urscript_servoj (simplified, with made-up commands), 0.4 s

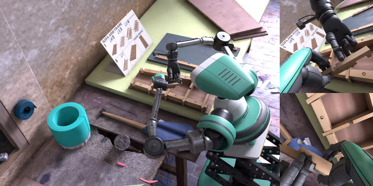R joints 130 53 -90 103 137 -85 115, 476 -56 198, -45 85 -27, 12 -24 -96, 42, tips 15 18 125, 24 75 126, 7 75 125, -10 40 66, -21 39 59. L joints 116 46 -68 119 86 -60 24, 516 -15 204, 12 -24 -96, -57 78 -26, 7, tips 15 -36 124, 24 -58 125, 6 -58 125, -10 -42 56, -22 -42 51. Torso joints 63. Base. Camera -121 1069 1445, 42 -56 -71, -86 -49 -12
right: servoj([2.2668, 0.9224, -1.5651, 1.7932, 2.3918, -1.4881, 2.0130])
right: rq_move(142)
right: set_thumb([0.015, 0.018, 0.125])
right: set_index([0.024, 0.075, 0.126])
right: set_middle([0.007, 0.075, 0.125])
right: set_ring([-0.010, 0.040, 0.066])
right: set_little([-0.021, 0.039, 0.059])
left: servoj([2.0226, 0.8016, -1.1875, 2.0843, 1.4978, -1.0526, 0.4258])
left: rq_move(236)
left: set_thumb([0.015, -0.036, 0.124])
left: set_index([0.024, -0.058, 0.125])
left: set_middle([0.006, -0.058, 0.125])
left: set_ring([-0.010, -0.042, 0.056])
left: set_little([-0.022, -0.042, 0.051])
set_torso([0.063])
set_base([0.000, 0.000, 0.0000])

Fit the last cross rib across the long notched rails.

right: servoj([2.2672, 0.9207, -1.5652, 1.7939, 2.3914, -1.4869, 2.0154])
right: rq_move(141)
right: set_thumb([0.015, 0.017, 0.125])
left: servoj([2.0220, 0.8046, -1.1866, 2.0859, 1.4989, -1.0520, 0.4248])
left: rq_move(255)
left: set_thumb([0.016, -0.050, 0.119])
left: set_index([0.022, -0.050, 0.123])
left: set_middle([0.006, -0.052, 0.122])
left: set_ring([-0.011, -0.042, 0.057])
left: set_little([-0.022, -0.042, 0.050])
set_base([-0.020, -0.002, -0.2162])
